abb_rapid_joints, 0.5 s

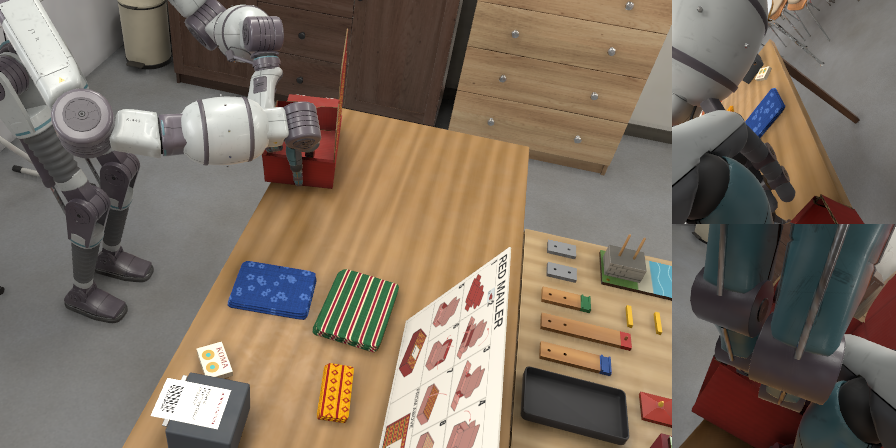R joints 64 32 -54 74 87 -73 -73, 731 -122 27, 5 0 -100, -13 99 0, 7, tips 23 37 152, 30 60 154, 6 69 151. L joints 51 12 -45 101 40 -75 -38, 661 -135 123, 33 4 -94, -11 99 0, 22, tips 22 -37 153, 30 -79 154, 6 -79 154. Torso joints 524. Base. Camera 1075 -1407 1050, -14 73 -66, 97 25 8
T_ROB_R: MoveAbsJ [63.5,31.6,-54.1,73.6,87.3,-72.5,-73.3], vmax, fine, tool0;
T_ROB_R: g_MoveTo 6.6;
T_ROB_R: Set_thumb [23.5,37.5,152.3];
T_ROB_R: Set_index [30.0,60.3,154.2];
T_ROB_R: Set_middle [6.1,68.7,150.7];
T_ROB_L: MoveAbsJ [50.5,11.8,-44.6,100.6,40.0,-74.7,-37.6], vmax, fine, tool0;
T_ROB_L: g_MoveTo 21.9;
T_ROB_L: Set_thumb [21.5,-36.8,152.8];
T_ROB_L: Set_index [29.6,-79.1,154.3];
T_ROB_L: Set_middle [5.7,-79.0,154.0];
Set_torso [524.3];
Set_base [0.0,0.0,0.0];

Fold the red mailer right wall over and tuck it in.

T_ROB_R: MoveAbsJ [63.6,31.4,-54.3,73.3,87.3,-72.7,-73.6], vmax, fine, tool0;
T_ROB_R: g_MoveTo 0.0;
T_ROB_R: Set_thumb [20.7,62.8,143.3];
T_ROB_R: Set_index [27.8,36.5,142.3];
T_ROB_R: Set_middle [6.0,68.6,150.7];
T_ROB_L: MoveAbsJ [51.1,13.2,-48.0,100.0,37.2,-70.5,-32.5], vmax, fine, tool0;
T_ROB_L: g_MoveTo 9.1;
T_ROB_L: Set_thumb [21.7,-43.0,152.9];
T_ROB_L: Set_index [29.6,-71.7,154.3];
T_ROB_L: Set_middle [5.7,-71.5,154.0];
